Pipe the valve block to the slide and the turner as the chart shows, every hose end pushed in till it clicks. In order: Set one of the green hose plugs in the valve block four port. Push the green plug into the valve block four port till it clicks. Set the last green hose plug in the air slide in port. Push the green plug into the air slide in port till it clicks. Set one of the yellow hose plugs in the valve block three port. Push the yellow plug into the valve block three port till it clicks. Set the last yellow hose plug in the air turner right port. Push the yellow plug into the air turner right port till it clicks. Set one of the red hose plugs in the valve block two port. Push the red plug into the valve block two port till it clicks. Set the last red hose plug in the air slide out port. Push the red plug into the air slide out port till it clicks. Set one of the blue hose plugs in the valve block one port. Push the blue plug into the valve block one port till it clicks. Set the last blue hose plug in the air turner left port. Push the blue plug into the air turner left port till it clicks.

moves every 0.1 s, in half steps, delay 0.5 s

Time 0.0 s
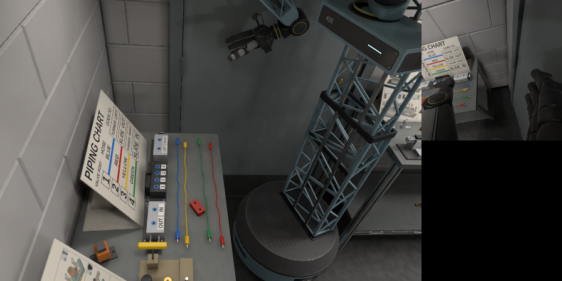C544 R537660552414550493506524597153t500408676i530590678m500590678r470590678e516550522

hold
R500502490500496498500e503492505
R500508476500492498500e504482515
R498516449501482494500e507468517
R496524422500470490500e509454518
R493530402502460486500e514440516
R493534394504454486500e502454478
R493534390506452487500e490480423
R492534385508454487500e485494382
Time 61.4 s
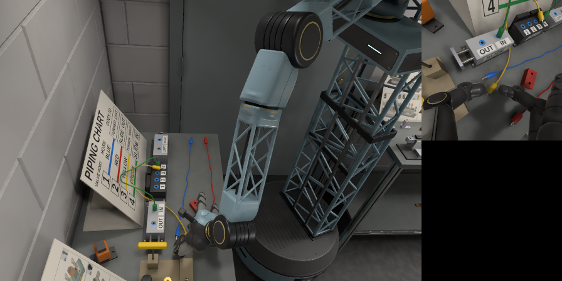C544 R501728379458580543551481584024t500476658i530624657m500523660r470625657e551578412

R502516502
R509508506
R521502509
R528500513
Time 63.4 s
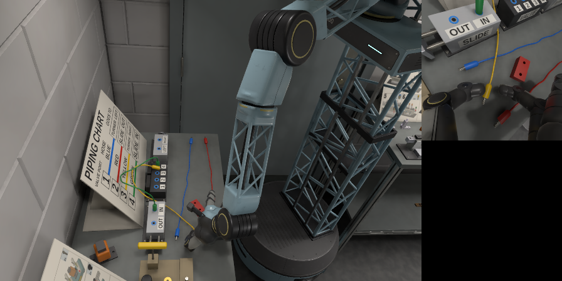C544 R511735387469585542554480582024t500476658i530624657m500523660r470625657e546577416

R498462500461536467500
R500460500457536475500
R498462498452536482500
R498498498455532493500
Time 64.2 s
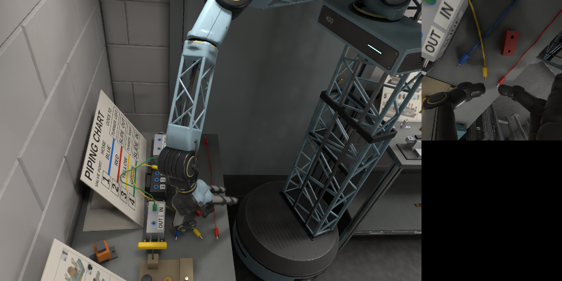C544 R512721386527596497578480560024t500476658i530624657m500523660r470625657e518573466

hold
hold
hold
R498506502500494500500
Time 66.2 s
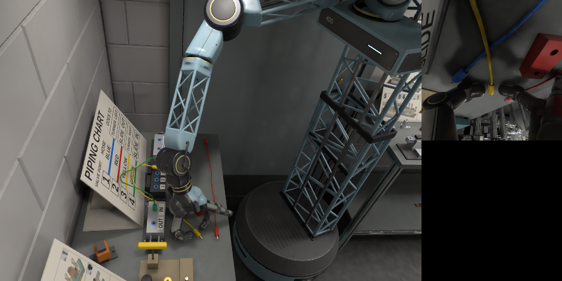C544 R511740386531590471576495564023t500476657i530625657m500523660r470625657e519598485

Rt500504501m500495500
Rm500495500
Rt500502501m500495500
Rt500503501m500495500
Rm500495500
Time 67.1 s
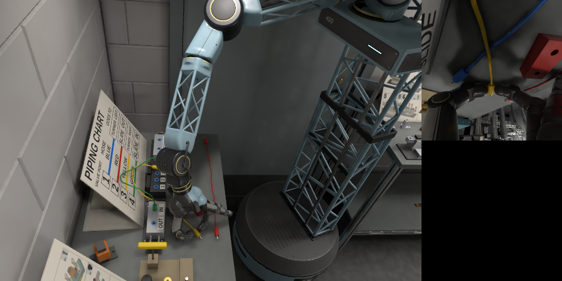C544 R511740386531591471577495564010t500481658i530626656m500515660r470625657e519598485

R500502500t500510496m500484492r500492507
R500498500r500492506
R500492500i500492507m500484491r500492506
R500482500i500492507r500494504
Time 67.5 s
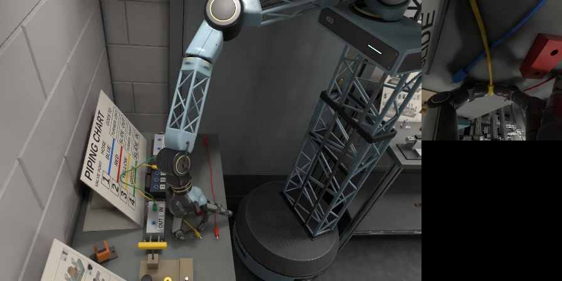C544 R511740386531591471576495564007t500482657i530625656m500512659r470624658e519598485

R500472500500502502500t500511494i500491507m500482489r500494504
R500446500501502504500t500510495i500491507m500485491r500497502
R502420500505502509500t500507497i500492506m500489494r500496502
R500402500508504515500t500506497i500493505m500490495e480388499
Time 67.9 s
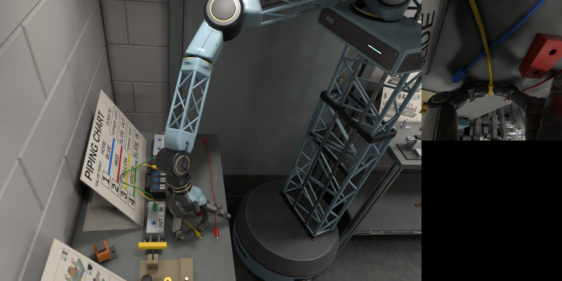C544 R511739386531591471576494564007t500482657i530622659m500512660r470613667e519598484

R502398502511508518500t500507497i500497502m500489494e485392504
R503402507513508518500t500508496m500487493r500496502e491406509
R503408509515508519500t500509495m500485491r500495502e496408501
R504416515515506519500t500510494m500483490r500495502
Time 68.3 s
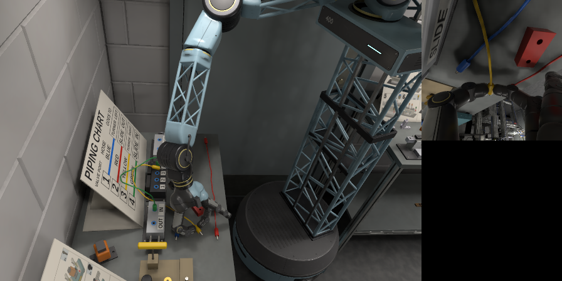C544 R511731386529591472577495563006t500482658i530612667m500512660r470607671e517591486

R505418519515506519500t500511494m500482489r500495502
R509418530517506519500r500495502
R512414540519506519500
R512414549521504520500
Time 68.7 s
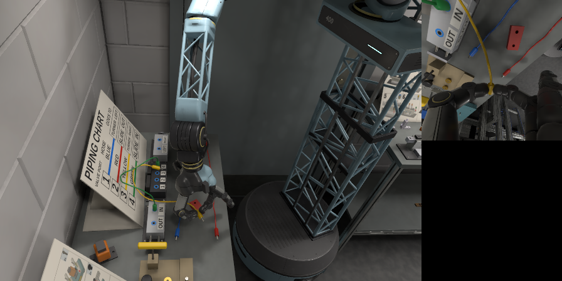C544 R511711387515596478581501559006t500482658i530606672m500512660r470603673e514568486

R513418557521504520500
R517420559521502518500
R518424566522500516500
R519426570520498513500e536416500
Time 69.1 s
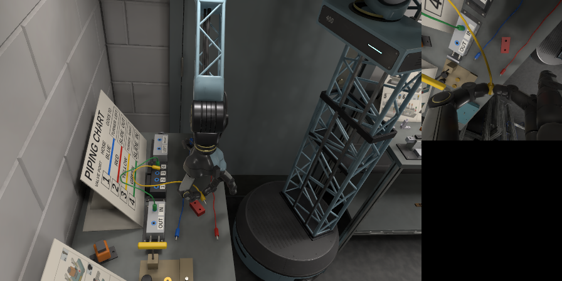C544 R512693392500599488583507555006t500483658i530606672m500512660r470596675e516544481

R519430574518494513500e535424512
R518430578518492511500e536424516
R520432578517490507500
R522432578515490505500
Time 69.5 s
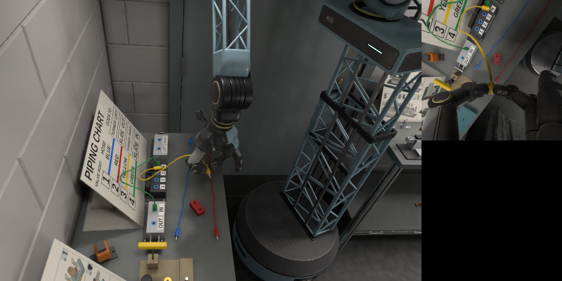C544 R515676404486599502583511555006t500483658i530606672m500512660r470595676e523520475

R522434580514488504500
R520432580512486502500
R520432578512486500500
R520434576510486500500
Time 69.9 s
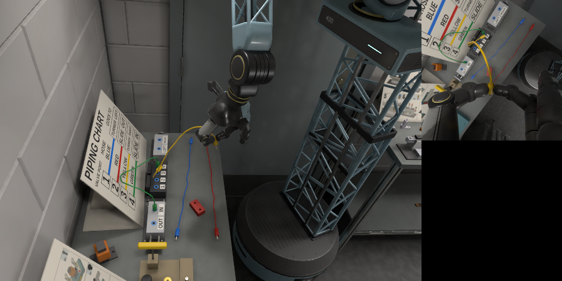C544 R519661420476596512579512560006t500483658i530606672m500512660r470595676e531502477

R519436572508488499500
R515444557506490499500
R508458536505492497500
R503474517e523480522
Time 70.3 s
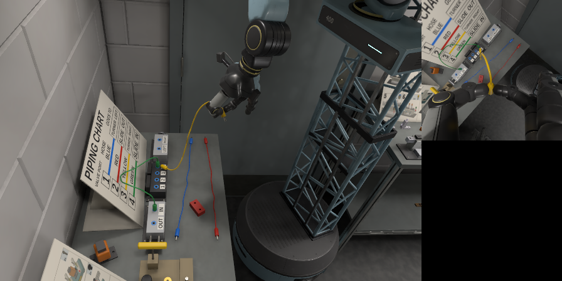C544 R523647436472594518573509568006t500483658i530606672m500512660r470595676e541486485

Rt500510494m500484490
Rt500507496i500501499m500489494r500498501
Rt500505497i500502499m500491495r500499501
hold
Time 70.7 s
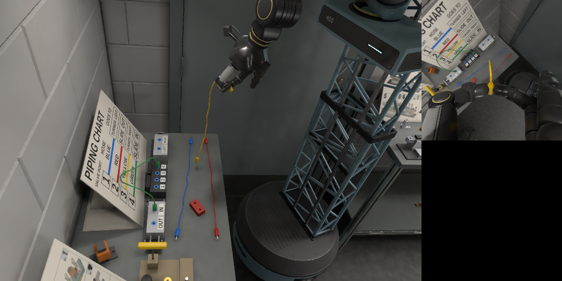C544 R527634450470594519567506574006t500483658i530606672m500512660r470595676e553471494

hold
hold
hold
hold
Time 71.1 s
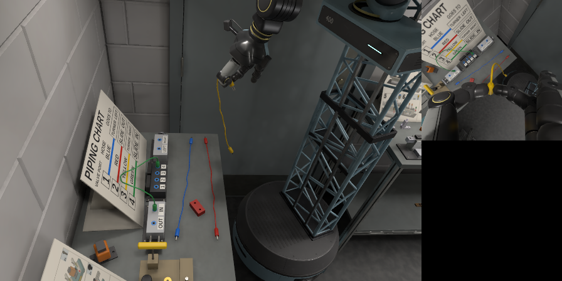C544 R527632451471594520566504575006t500482658i530604673m500512660r470594676e556468496

hold
hold
hold
hold
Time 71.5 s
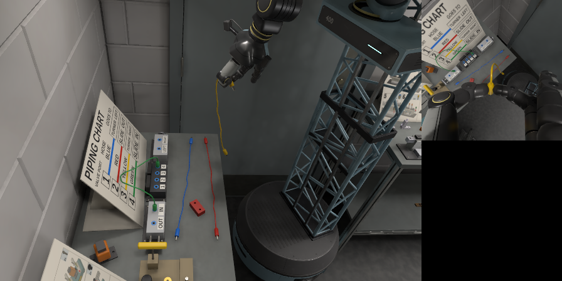C544 R527632451472594520566504575006t500482658i530606672m500512660r470594677e556468496

hold
hold
hold
hold
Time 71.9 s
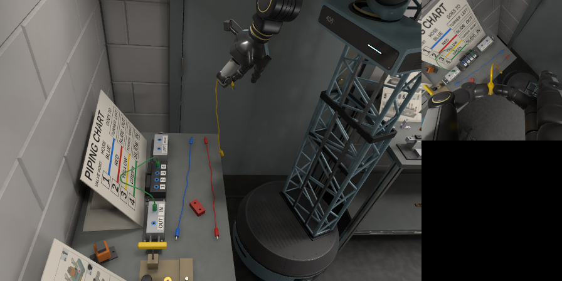C544 R527632451472594520566504575006t500482658i530606672m500512660r470594677e556468496

hold
hold
hold
hold
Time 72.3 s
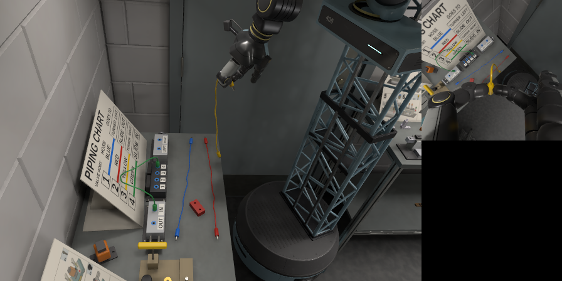C544 R527632451472594520566504575006t500482658i530606672m500512660r470594677e556468496

hold
hold
hold
hold
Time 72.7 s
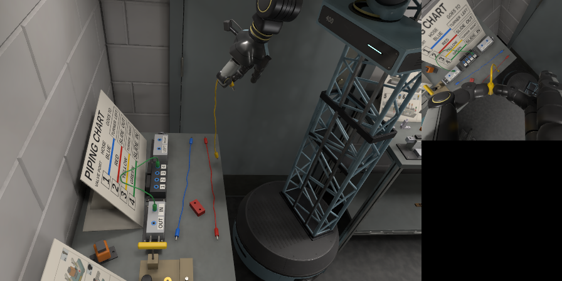C544 R527632451472594520566504575006t500482658i530606672m500512660r470594677e556468496

hold
hold
hold
hold
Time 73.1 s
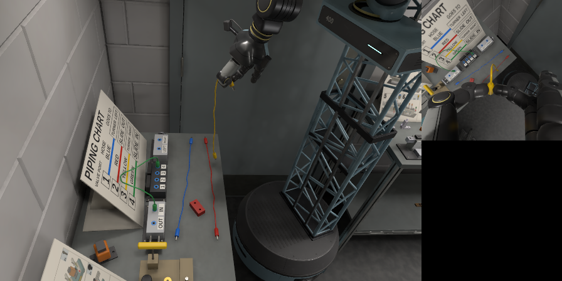C544 R527632451472594520566504575006t500482658i530606672m500512660r470594677e556468496

hold
hold
hold
hold
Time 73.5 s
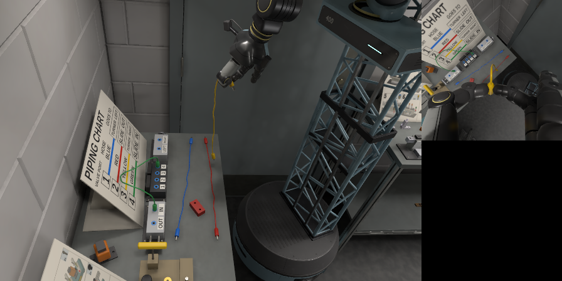C544 R527632451472594520566504575006t500482658i530606672m500512660r470594677e556468496

hold
hold
hold
hold
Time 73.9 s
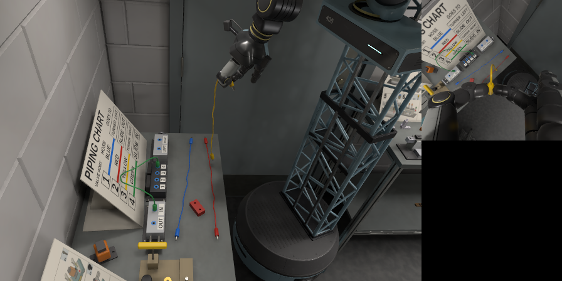C544 R527632451472594520566504575006t500482658i530606672m500512660r470594677e556468496

hold
hold
hold
hold
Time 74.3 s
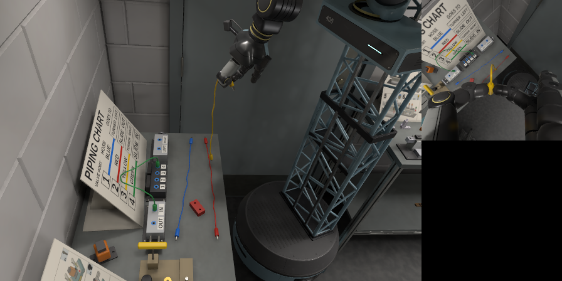C544 R527632451472594520566504575006t500482658i530606672m500512660r470594677e556468496

hold
hold
hold
hold
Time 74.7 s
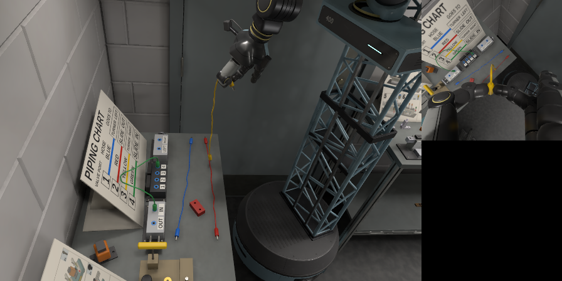C544 R527632451472594520566504575006t500482658i530606672m500512660r470594677e556468496

hold
hold
hold
hold
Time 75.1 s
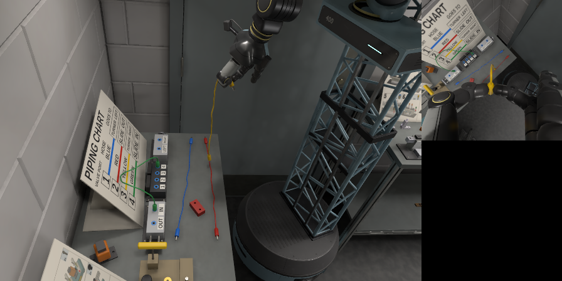C544 R527632451472594520566504575006t500482658i530606672m500512660r470594677e556468496

hold
hold
hold
hold
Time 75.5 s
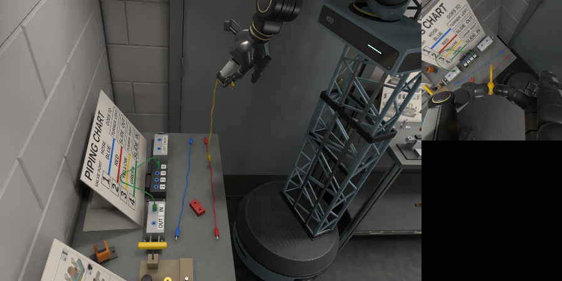C544 R527632451472594520566504575006t500482658i530606672m500512660r470594677e556468496

hold
hold
hold
R498498502
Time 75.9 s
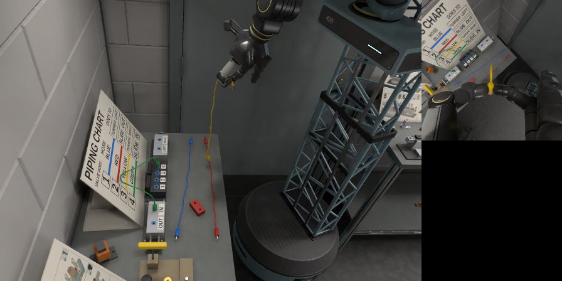C544 R527632451472594520566504575006t500482658i530606672m500512660r470594677e556468496

R494498511502504500500
R486498524502510502500
R473500542504518503500
R463504555506526503500
R457522556510532502500
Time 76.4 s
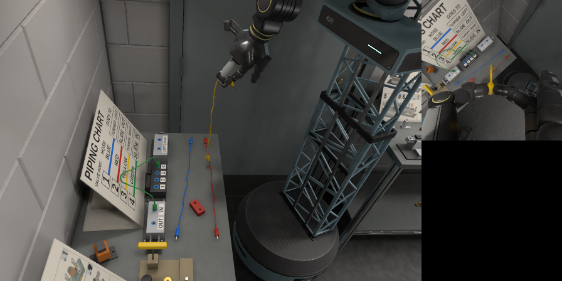C544 R527632451472594520566504575006t500482658i530606672m500512660r470594677e556468496

R454544545510534502500
R457566528512530502500t500506497r500501499
R459580514514528502500t500507496m500489494e424586468
R462584496516522503500t500508496m500487493e422598453
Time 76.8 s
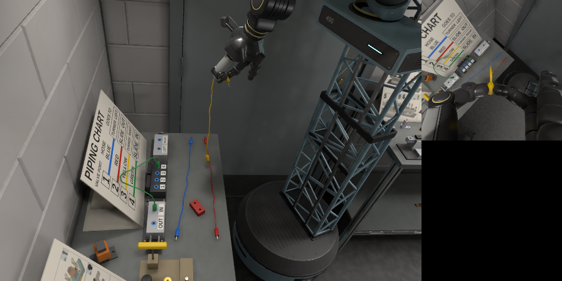C544 R523632457472593525573504568006t500482658i530606672m500512660r470594677e556468498

R462586484517516505500t500509495m500486492e431600440
R462584472519508505500t500510494m500484490
R461582463519502505500t500511494m500482490
R460578457521494507500
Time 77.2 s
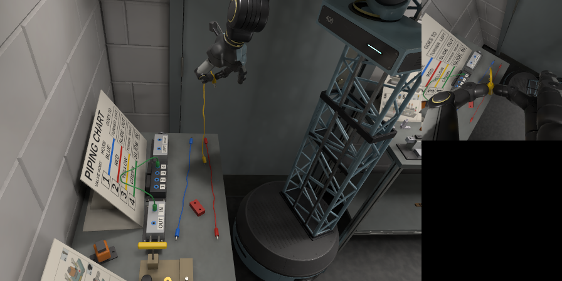C544 R514642466479591537587500550006t500482658i530606672m500512660r470594677e547477497

R460576457523486510500
R463572454522480512500m500483489
R463568452522476514500
R465564452522472516500
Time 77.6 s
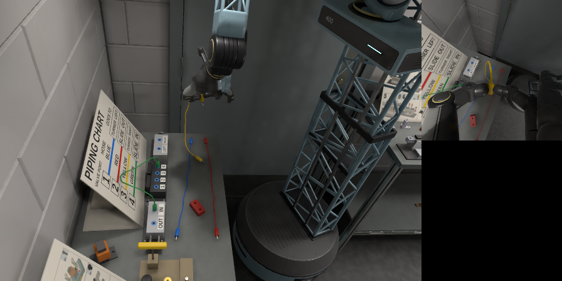C544 R506659463482585550592496540006t500482658i530606672m500512660r470595676e532498486

R465564452522470516500
R465562454520468517500
R465564456517466521500
R464564458515466523500
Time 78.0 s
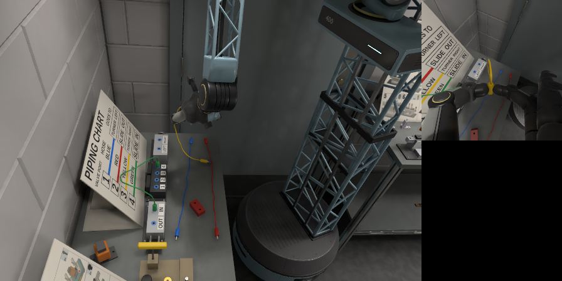C544 R497675455472575560588494547006t500482658i530606672m500512661r470595676e526518468

R462566459513468522500
R459568465511468520500
R458572473509468520500
R457572491505474517500
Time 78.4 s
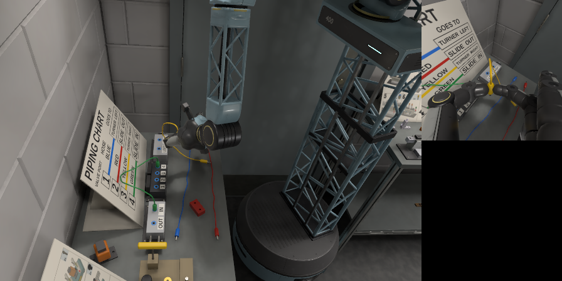C544 R489688445453561563577494563006t500482658i530606672m500512661r470595676e527537448

R459566506504480515500
R468550511501486508500
R480532509
R491514505
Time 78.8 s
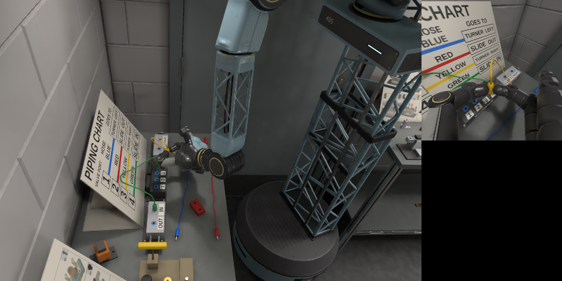C544 R480701438432547556563497578006t500482658i530606672m500512661r470595676e532556434

Rt500510494m500485490r500499501
Rt500507496m500490494r500498501
Rt500505497m500492495
Rr500499500
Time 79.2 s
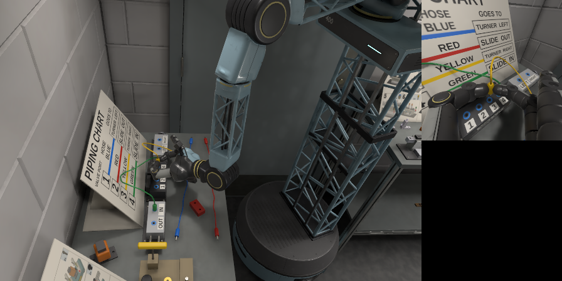C544 R472713439422540549553500585006t500482658i530606672m500512661r470595676e535573430

Rr500501500
R500502500
R500516500
R500532502502500500500
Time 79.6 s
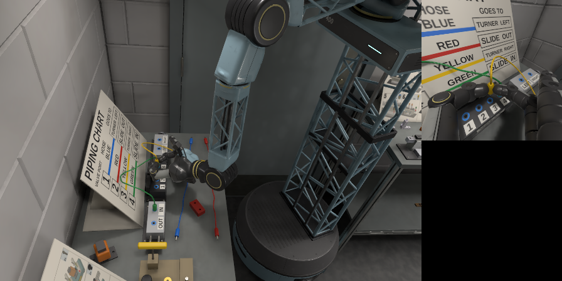C544 R472714439422540548552500585006t500482658i530606672m500512661r470594677e535574431

R502534502
R500524500
R500516498
R500512500500500500500
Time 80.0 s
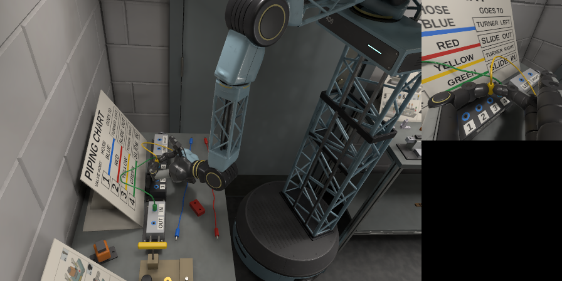C544 R472715439422540548552501585006t500482658i530606672m500512661r470595677e535574431

R500510500
R500510500
hold
R502504500t500506497m500490494
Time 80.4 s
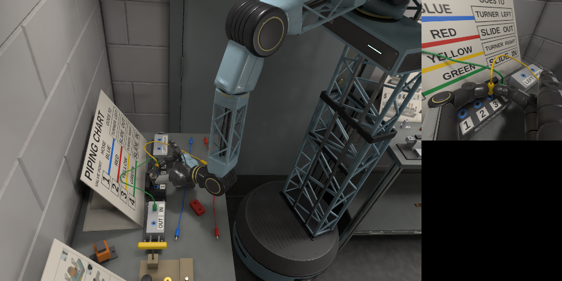C544 R472721439422539549553500585006t500482658i530606672m500512661r470595677e536581431

Rt500508496m500488493
Rm500486492
Rt500511494i500503498m500483490r500501499
R502510502t500517490m500474482r500503498
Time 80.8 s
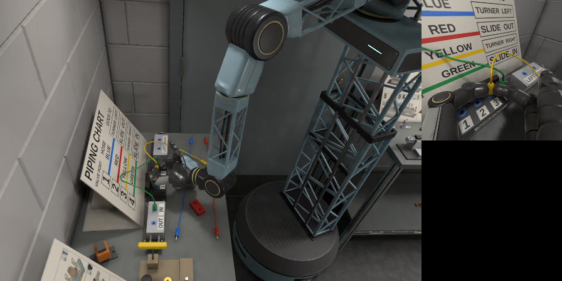C544 R471723439422539549553500585006t500482658i530606672m500512660r470595677e536583431

R502516502t500520487m500469477r500502499
R502518500m500469476r500501500
R500514500t500521486i500501499m500468476r500499501
R500510500r500498501
R502506500t500517489m500473482
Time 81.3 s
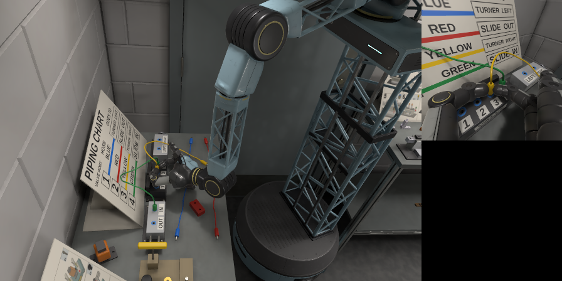C544 R472723439422539549553500585006t500483658i530606671m500512660r470595676e536584431

Rt500507496i500502499m500489494r500500499
Rt500499500m500499500r500502499
Rm500501500
R500504502t500499500
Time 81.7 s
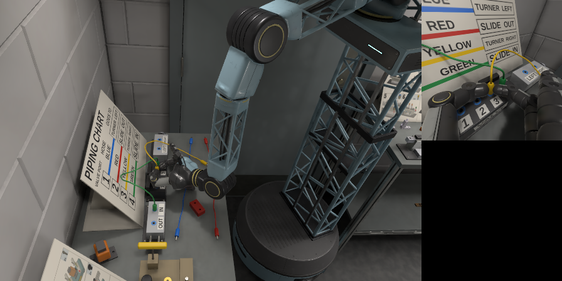C544 R471724439422539549553500585006t500483658i530606672m500512660r470596676e536586431

Rt500498500m500502500
Rt500496500m500503500
Rt500494500i500506496m500507500r500507496
Ri500512491m500505500r500516491
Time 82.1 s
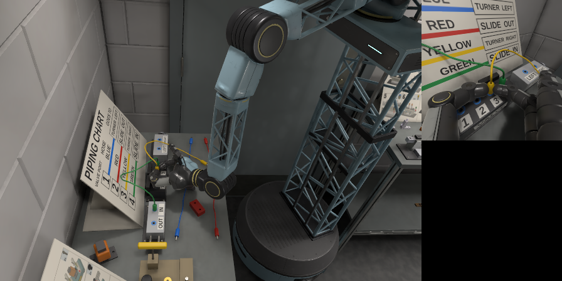C544 R472725439422539548553500585007t500482658i530605672m500512661r470596675e536585431

Rt500499500i500509493r500519488
R500498500i500513490r500518488
R496488501i500511491r500513490
R493476503i500511491
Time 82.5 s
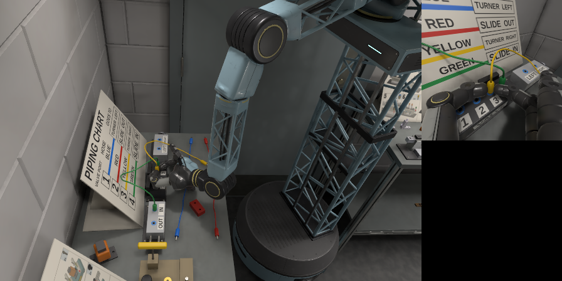C544 R472725439422539549553500585011t500480658i530606672m500514661r470597675e536586431

R493470505t500502500i500508493r500503497
R495474505i500505496r500504496
R495484503
hold
